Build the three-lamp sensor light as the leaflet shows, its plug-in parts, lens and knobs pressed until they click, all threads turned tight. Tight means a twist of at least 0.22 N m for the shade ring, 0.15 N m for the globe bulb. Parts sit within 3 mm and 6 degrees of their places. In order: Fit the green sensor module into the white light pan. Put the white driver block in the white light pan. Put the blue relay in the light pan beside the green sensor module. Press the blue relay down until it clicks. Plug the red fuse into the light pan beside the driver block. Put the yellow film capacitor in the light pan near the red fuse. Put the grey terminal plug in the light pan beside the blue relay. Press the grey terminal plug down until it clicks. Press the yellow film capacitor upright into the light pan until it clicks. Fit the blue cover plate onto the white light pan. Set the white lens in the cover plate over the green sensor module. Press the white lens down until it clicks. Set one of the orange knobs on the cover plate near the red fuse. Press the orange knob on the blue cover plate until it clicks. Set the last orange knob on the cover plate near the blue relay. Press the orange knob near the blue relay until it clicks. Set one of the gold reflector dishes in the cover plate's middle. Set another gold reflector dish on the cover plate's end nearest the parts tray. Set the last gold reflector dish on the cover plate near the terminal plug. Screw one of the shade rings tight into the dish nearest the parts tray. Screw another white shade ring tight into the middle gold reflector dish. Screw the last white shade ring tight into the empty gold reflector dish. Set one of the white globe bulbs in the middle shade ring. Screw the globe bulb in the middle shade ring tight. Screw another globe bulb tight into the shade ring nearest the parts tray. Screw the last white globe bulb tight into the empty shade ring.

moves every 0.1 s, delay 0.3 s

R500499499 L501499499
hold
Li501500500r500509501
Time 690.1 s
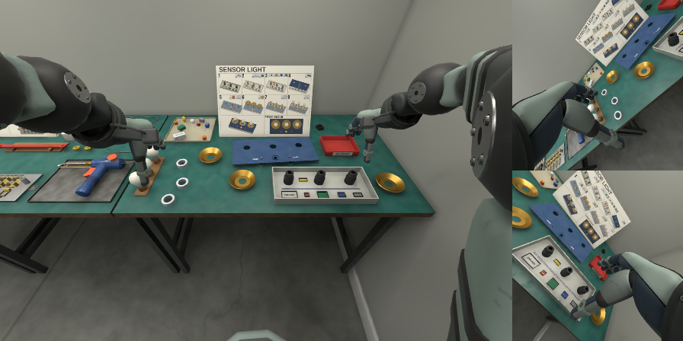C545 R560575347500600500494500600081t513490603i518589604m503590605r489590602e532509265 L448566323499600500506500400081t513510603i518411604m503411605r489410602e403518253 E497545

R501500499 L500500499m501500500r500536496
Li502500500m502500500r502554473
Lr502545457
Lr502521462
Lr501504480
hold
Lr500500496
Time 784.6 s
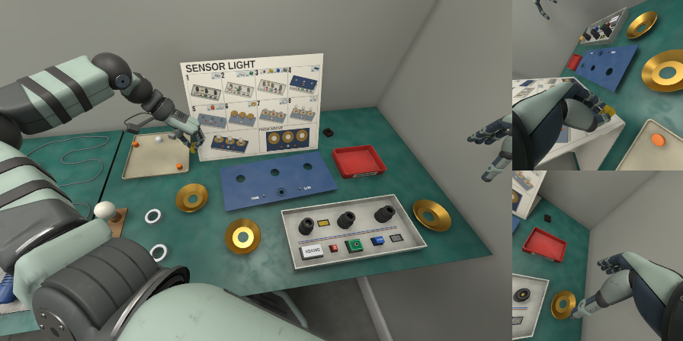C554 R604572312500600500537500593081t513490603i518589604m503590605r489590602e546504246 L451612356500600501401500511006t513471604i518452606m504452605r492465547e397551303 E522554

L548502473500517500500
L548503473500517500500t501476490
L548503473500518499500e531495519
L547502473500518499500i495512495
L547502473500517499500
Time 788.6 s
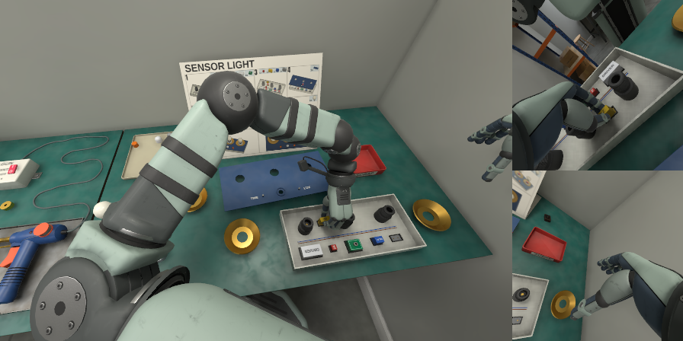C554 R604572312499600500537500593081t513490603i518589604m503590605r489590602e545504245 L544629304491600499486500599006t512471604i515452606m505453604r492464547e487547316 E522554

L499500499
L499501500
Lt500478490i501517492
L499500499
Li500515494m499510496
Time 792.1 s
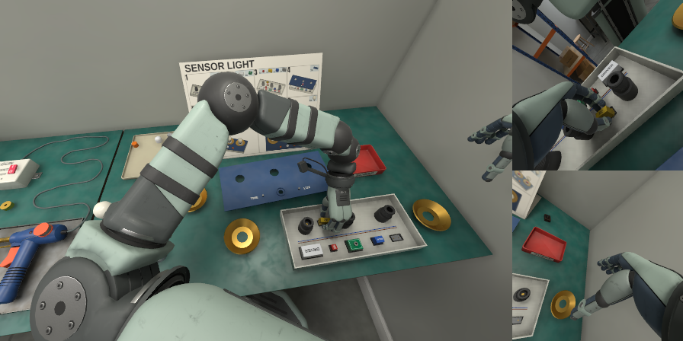C554 R604572312499600500537500593081t513490603i518589604m503590605r489590602e545504245 L544630304491600499486500599019t512477604i519445606m505445606r492466554e487547316 E522554

L499483499
L499487500
L499495499
hold
hold
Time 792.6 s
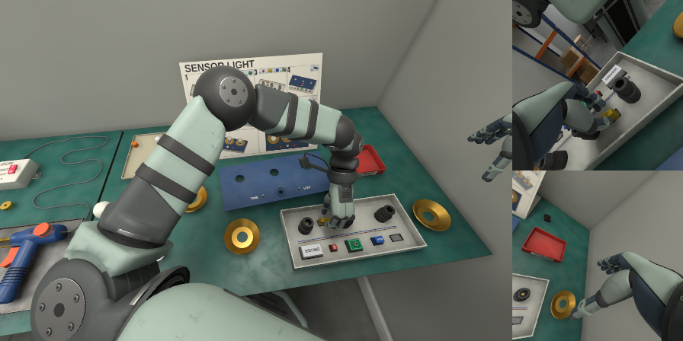C554 R604572312499600500537500593081t513490603i518589604m503590605r489590602e545504245 L544625304491600499486499599019t513477604i519445606m505445606r492466555e486545316 E522554

L493488502500494500500t500502500i501498500m500498500
L484478506500486500500e468492513
L468479512501480500500e449492519
L454486518501477500500
L448489521501476500500
L448490520501476500500
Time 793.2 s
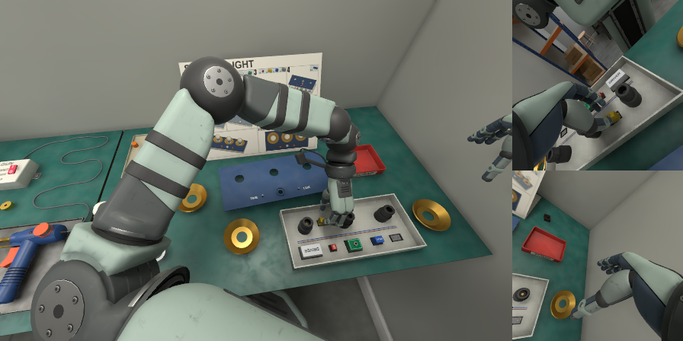C554 R604572312499600500537500593081t513490603i518589604m503590605r489590602e545504246 L541620305491600499477499597022t512478604i520443606m505444606r492466556e479542318 E522554

L449491519501476500500
L448490520500476500500e432504494
L449490520501476500500e435507488
L449490521501476500500
L449490521501476500500
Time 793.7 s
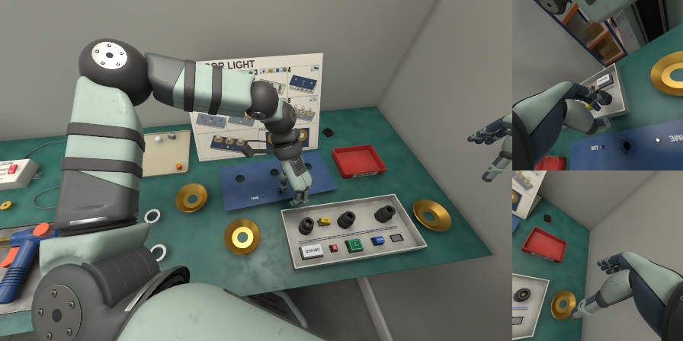C554 R604572312499600500537500593081t513490603i518589604m503590605r489590602e546504245 L516614315493600497438498578023t512479604i520443606m505443606r492466556e443539323 E522554

L449490521501476500500
L450490522501476501500
L452490525501475501500
L454490528501475501500
L455490530501475500500
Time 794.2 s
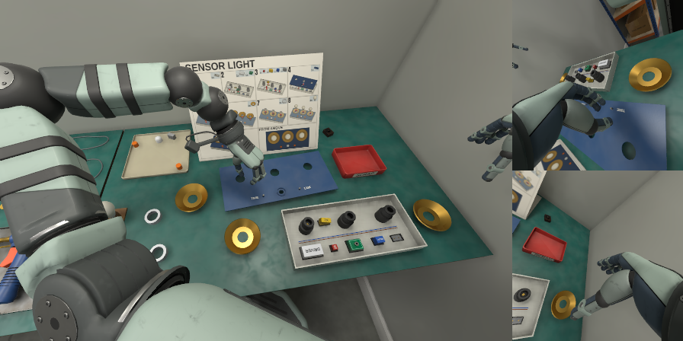C554 R604572312499600500537500593081t513490603i518589604m503590605r489590602e546504245 L490609327495600496410497544023t512479604i520443606m505443606r492466556e411544312 E522554

L457489532501476500500
L459490534501476501500
L460490536501476501500
L461491537501475501500e494508496
L461495537502475501500
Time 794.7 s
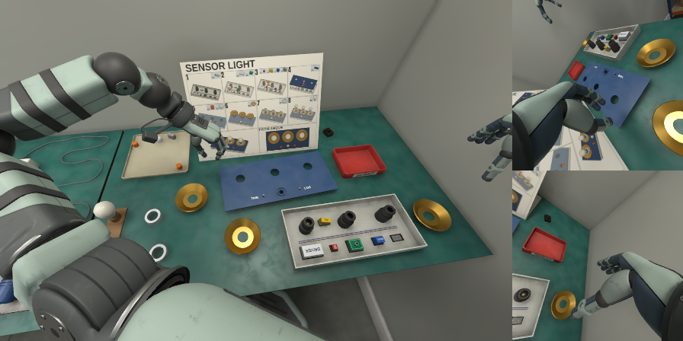C554 R604572312500600500537500593081t513490603i518589604m503590605r489590602e546504246 L465604342498600496400498499023t512479604i520443606m505443606r492466556e394552300 E522554

L462502537502474501500
L463510536502474500500
L464517534501474500500
L466525532501474501500
L468531531502474501500
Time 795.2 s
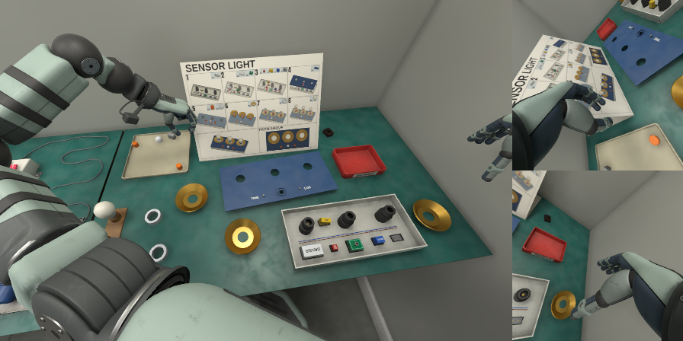C554 R604572312500600500537500593081t513490603i518589604m503590605r489590602e546504246 L446601360499600497409497459023t512479604i520443606m505443606r492466556e391556298 E522554

L471534528502476500500
L474533525502477500500
L480529519502481501500
L486524513501485501500
L494513506501491500500
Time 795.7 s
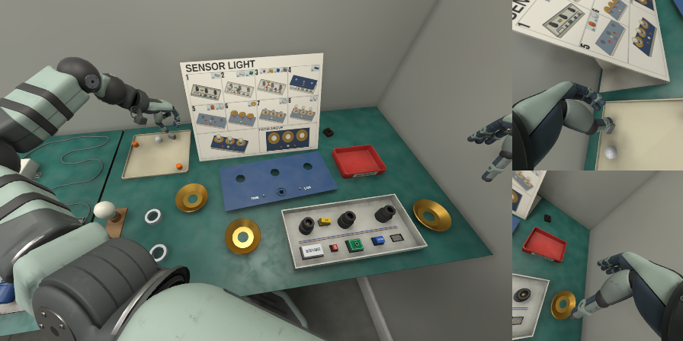C554 R604572312500600500537500593081t513490603i518589604m503590605r489590602e546504246 L426616379500600498441498419023t512479604i520443606m505443606r492466556e390561298 E522554

L499504501
hold
hold
hold
L500498499
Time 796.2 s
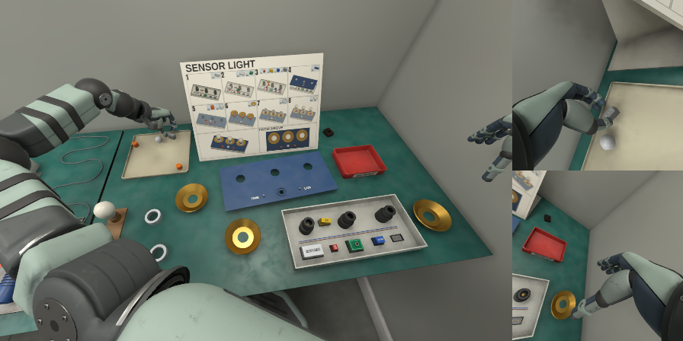C554 R604572312500600500537500593081t513490603i518589604m503590605r489590602e546504245 L420626386500600499461499408023t512479604i520443606m505443606r492466556e391563300 E522554

L500500499500499500500
L501502499501497500500
L502506499501497500500
L502508498
L501507498
L500503499
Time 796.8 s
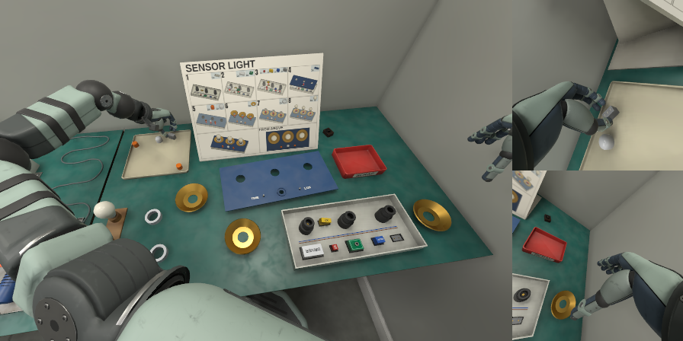C554 R604572312500600500537500593081t513490603i518589604m503590605r489590602e546504245 L420627386500600500463500407023t512479604i520443606m505443606r492466556e391563300 E522554

hold
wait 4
L502498498
hold
hold
L500499498
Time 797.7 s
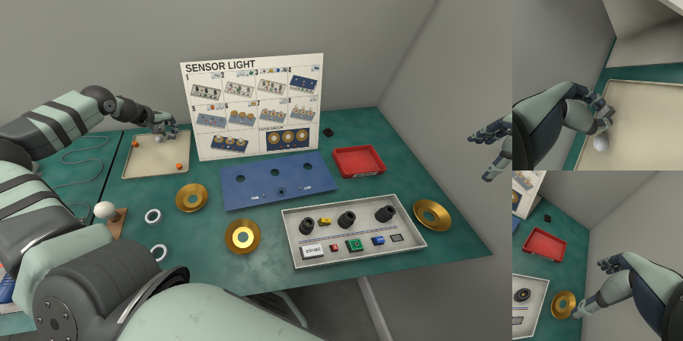C554 R604572312500600500537500593081t513490603i518589604m503590605r489590602e546504245 L420630386500600500464500407023t512479604i520443606m505443606r492466556e391564300 E522554

hold
R500501498 Lt500498500i500503500m500502500
R497508495500497500500 Lt500494500i500507500m500506500
R493517492500493500500
R489525490500489500500 Lt500495500i499507500m500506500
R487529489500487500500 Lt500496500i499507500m500506500
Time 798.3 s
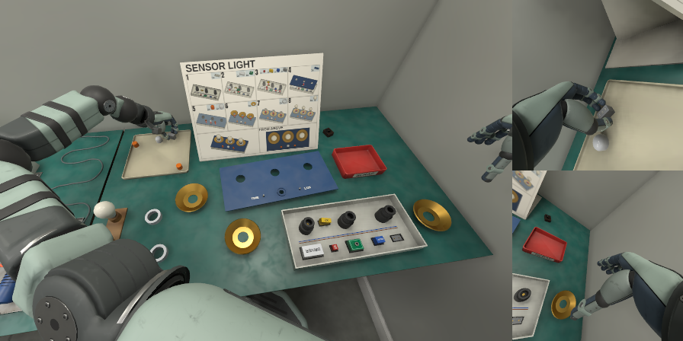C554 R604573312500600500537500593081t513490603i518589604m503590605r489590602e546504245 L420630386500600500464500407021t512478604i520444606m505444606r492466556e391564300 E522554

R487529489501488500500 Lt500501500i500507500m500506500
R489525490501490500500 Lt501495498i500504498m500503498
R494514493500494500500 Lt502484494i498507496m500505496r500500498
R498504497 Lt503473489i497509495m500508494
Lt503473489i497511495m499510495r500500497
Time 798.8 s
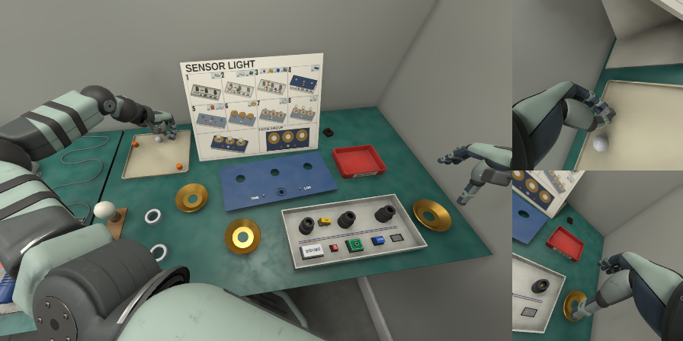C554 R598586307500600500518500598081t513490603i518589604m503590605r489590602e548505246 L420630386500600500464500407010t512475605i520453607m505452606r492466556e391564300 E522554

L501496498t503475490i498512495
L502485497t503476490i498513495m499511495r500500498
L505472495r500500498
L514464487r500500498
L522461479
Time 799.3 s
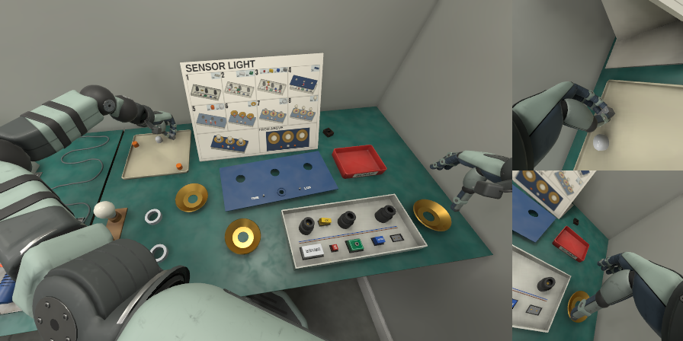C554 R597589306500600500514500599081t513490603i518589604m503590605r489590602e549505247 L421629386500600500464500407007t512471604i520452606m504451605r492466552e391564299 E522554

L526460474i498513494r500500498
L527461473
L528462473499500500500
L529465472r500499498
L533476469
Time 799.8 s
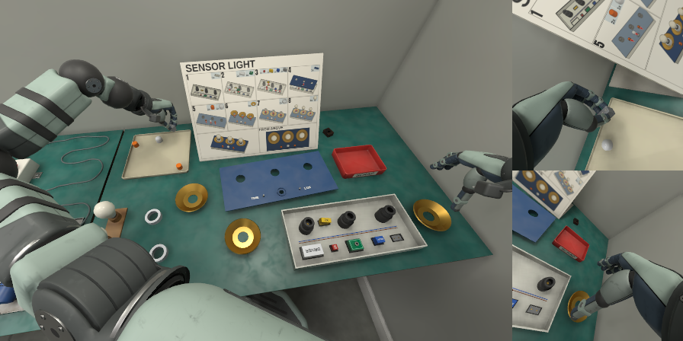C554 R597588306500600500514500599081t513490603i518589604m503590605r489590602e549505247 L430610377500600501464501407007t512471604i520452606m505451605r492466550e389562296 E522554

L536489465
R500500498 L539499465
L542504469r499499499
L546506480e518478515
L550506491
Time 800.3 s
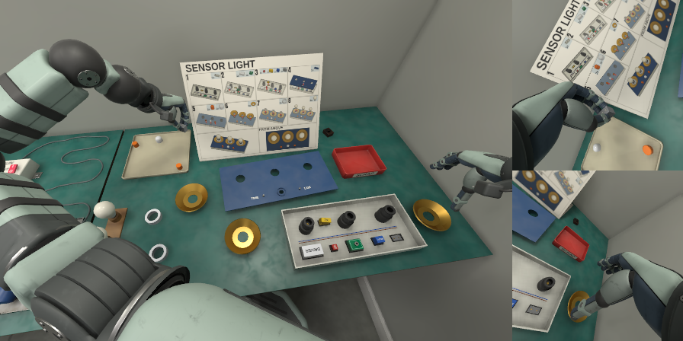C554 R597589306500600500514500599081t513490603i518589604m503590605r489590602e549505247 L446598361500600500464500407007t512471604i520452605m505451605r492465548e389557295 E522554

L552506500
L553505505
L552505507
L552505507
L551505507
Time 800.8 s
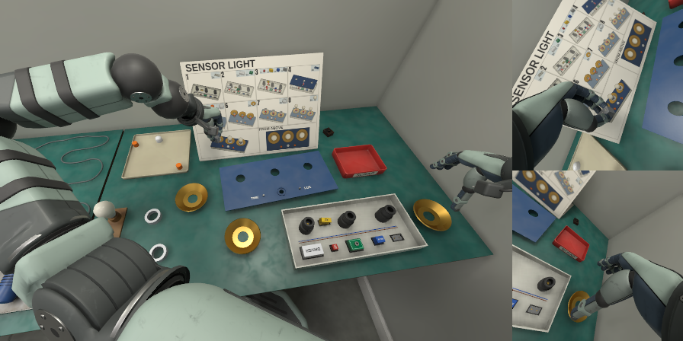C554 R596588306500600500515500599081t513490603i518589604m503590605r489590602e549505247 L469601355499600500464500407007t512471604i520452605m505451605r491464547e401544304 E522554

L550505507e549493520
L546504506
L537504505
L521502503
L507500500
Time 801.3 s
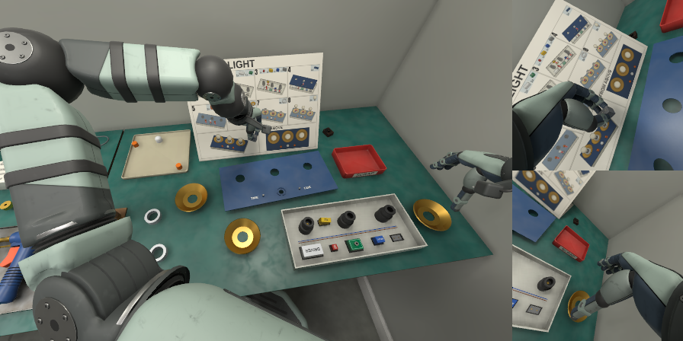C554 R596588306500600500515500599081t513490603i518589604m503590605r489590602e548505247 L495604359499600500464499407007t512471604i520452605m505451605r491464547e427534315 E522554

hold
hold
hold
hold
hold
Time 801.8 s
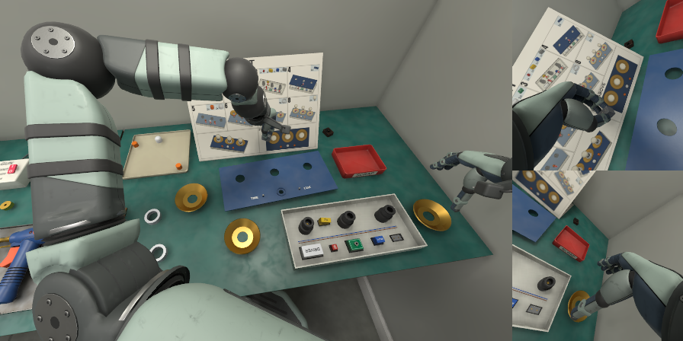C554 R596588306500600500514500599081t513490603i518589604m503590605r489590602e549505247 L506606361500600500464500407007t512471604i520452605m505451605r491464547e438533318 E522554

L499500500
R500499498
hold
L499499499
R500500499
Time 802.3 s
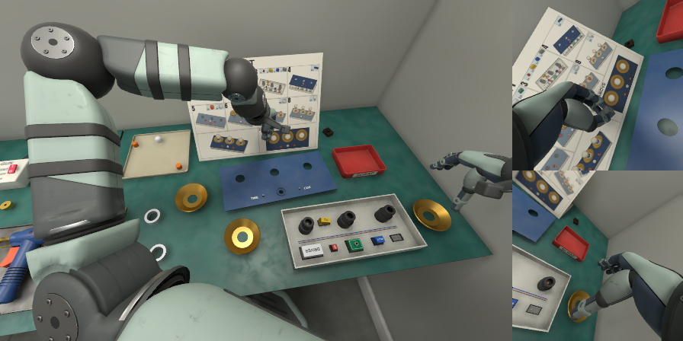C554 R596588306500600500514500599081t513490603i518589604m503590605r489590602e548505247 L506606361500600500464500407007t512471604i520452605m505451605r491464547e437533318 E522554

B498497496
B492488486
B483475472
B474463458
B469455449
B466452445
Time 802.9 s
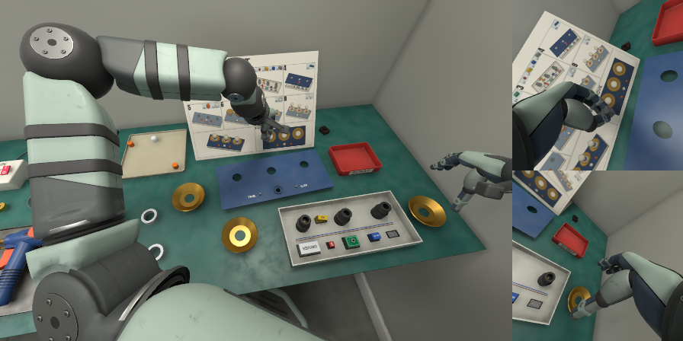C554 R597588305500600499514500599081t513490603i518589604m503590605r489590602e549504247 L506607361500600499464499407007t512471604i520452605m505451605r491464547e437533317 E522554

B467454447
B472461454
B479470464
B487482478
hold
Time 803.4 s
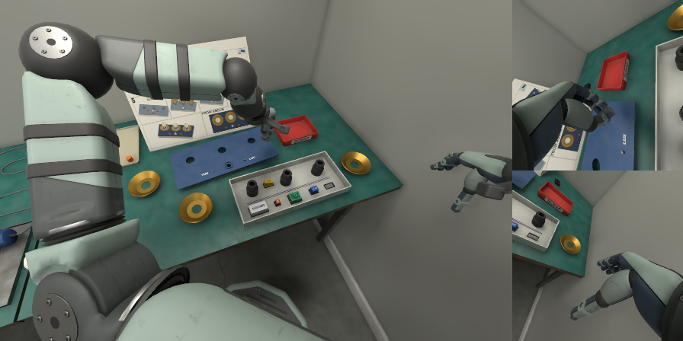C554 R596589306499600501514500599081t513490603i518589604m503590605r489590602e545505251 L505606361499600500464500407007t512471604i520452605m505451605r491464547e432533320 E522554

L497501502
hold
hold
hold
hold
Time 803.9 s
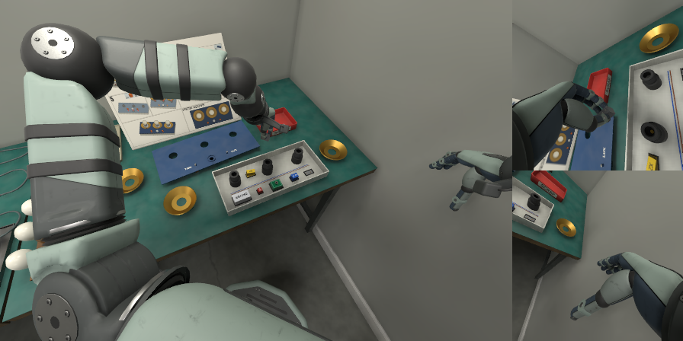C554 R596589307500600500514500599081t513490603i518589604m503590605r489590602e549505247 L505606362500600500464500407007t512471604i520452605m505451605r491464547e437533318 E522554

hold
hold
hold
hold
L513505493500493500500
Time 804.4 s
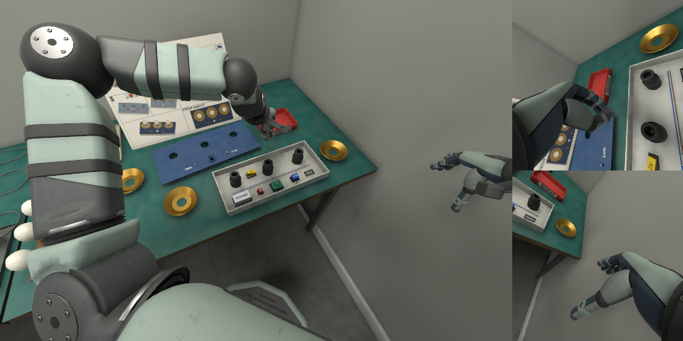C554 R596588306500600500514500599081t513490603i518589604m503590605r489590602e548505247 L505606361500600500464500407007t512471604i520452605m505451605r491464547e437533318 E522554

L527511487500485500500
L541516482500478500500
L547519479500475500500
L548521478500473500500e588503481
L547520478500473500500e588505468
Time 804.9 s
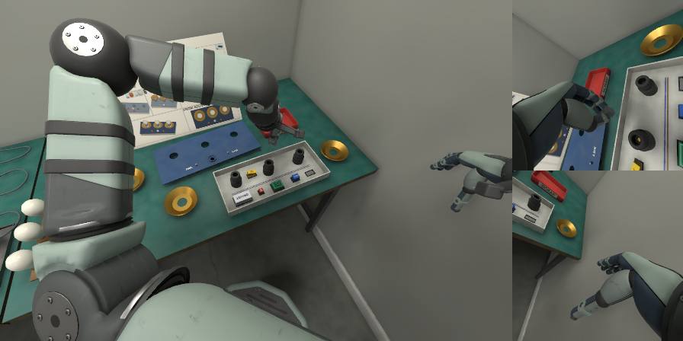C554 R597588306500600500514500599081t513490603i518589604m503590605r489590602e549505247 L511608359500600500474500404007t512471604i520452605m505451605r491464547e446532319 E522554

L544519479501474500500e580516465
L538521481500476500500e565529471
L525523488500482500500
L511523494500488499500
L501515498501494499500
